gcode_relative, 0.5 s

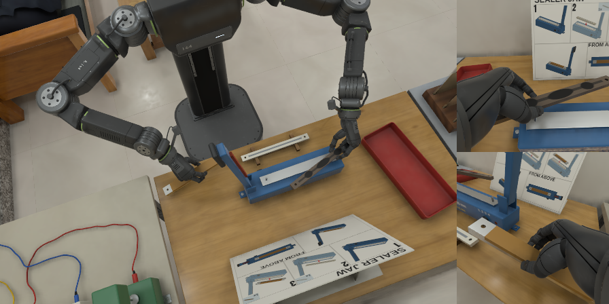R 487 -163 79, -6 53 -85, 99 11 -1, 23, tips 13 22 104, 19 57 105, 4 57 105, -9 36 47, -17 32 45. L 614 246 120, 16 -60 -78, -96 -27 1, 7, tips 13 -27 104, 12 -55 105, 5 -38 53, -8 -34 48, -18 -34 43. Base. Camera 902 -135 1068, -40 7 -91, 35 93 -8

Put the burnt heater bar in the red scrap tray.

T1 G91 G1 X0.0 Y0.0 Z0.0 A0.0 B0.0 C0.0 S7.8
T2 G91 G1 X8.7 Y62.1 Z-6.9 A0.0 B-0.1 C21.1 S0.0
T2 M100 (ring) 0.1 -0.9 -0.9
T2 M100 (little) -0.5 -1.7 -1.4
